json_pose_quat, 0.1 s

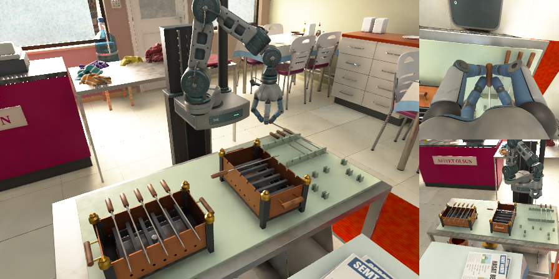R 342 134 132, 0 1 -100, 64 77 0, 19, tips 0 -18 155, 19 0 156, 0 19 156, -18 0 156. Base. Camera 1155 -561 623, -78 40 -49, 48 88 -3
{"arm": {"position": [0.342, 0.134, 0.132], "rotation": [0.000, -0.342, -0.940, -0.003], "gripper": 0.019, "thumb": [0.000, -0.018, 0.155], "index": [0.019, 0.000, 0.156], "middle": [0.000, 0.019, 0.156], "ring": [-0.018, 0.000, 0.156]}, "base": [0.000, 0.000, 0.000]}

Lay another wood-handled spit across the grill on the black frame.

{"arm": {"position": [0.363, 0.091, 0.170], "rotation": [0.000, -0.261, -0.965, -0.001], "gripper": 0.003, "thumb": [0.000, -0.005, 0.149], "index": [-0.005, 0.000, 0.142], "middle": [0.000, -0.004, 0.143], "ring": [0.006, 0.000, 0.142]}}
